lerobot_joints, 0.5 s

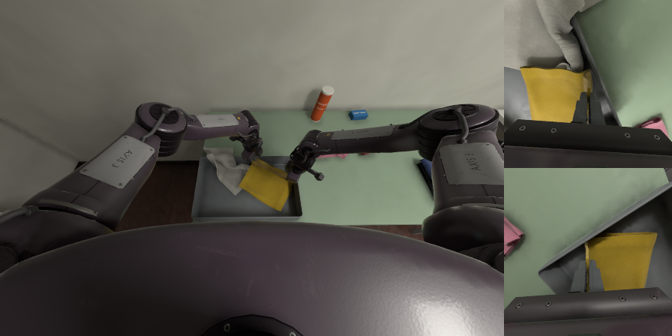R joints 79 34 -124 92 -47 -19 85, 458 -192 133, 14 -4 -99, -86 48 -15, 4. L joints 75 -2 -122 49 -46 7 30, 556 -15 132, 10 -13 -99, 86 -48 15, 3. Torso joints 939. Base. Head 0 62. Camera 123 -2 850, 46 0 -89, 0 -100 0
{"right_j1.pos": 79.1, "right_j2.pos": 34.3, "right_j3.pos": -124.0, "right_j4.pos": 91.5, "right_j5.pos": -47.1, "right_j6.pos": -18.5, "right_j7.pos": 84.6, "right_grip.pos": 3, "left_j1.pos": 74.8, "left_j2.pos": -2.0, "left_j3.pos": -122.5, "left_j4.pos": 49.2, "left_j5.pos": -46.0, "left_j6.pos": 6.9, "left_j7.pos": 29.8, "left_grip.pos": 2, "t1.pos": 938.6, "forward.pos": 0.0, "left.pos": 0.0, "turn_left.pos": 0.0, "pan.pos": 0.0, "tilt.pos": 62.0}

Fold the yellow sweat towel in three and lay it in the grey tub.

{"right_j1.pos": 75.2, "right_j2.pos": 32.7, "right_j3.pos": -124.6, "right_j4.pos": 93.5, "right_j5.pos": -45.3, "right_j6.pos": -24.7, "right_j7.pos": 87.1, "right_grip.pos": 6, "left_j1.pos": 73.3, "left_j2.pos": 3.9, "left_j3.pos": -122.3, "left_j4.pos": 59.0, "left_j5.pos": -42.5, "left_j6.pos": -0.1, "left_j7.pos": 31.0, "left_grip.pos": 0, "t1.pos": 938.6, "forward.pos": 0.1, "left.pos": 0.0, "turn_left.pos": 0.0, "pan.pos": 0.0, "tilt.pos": 62.0}
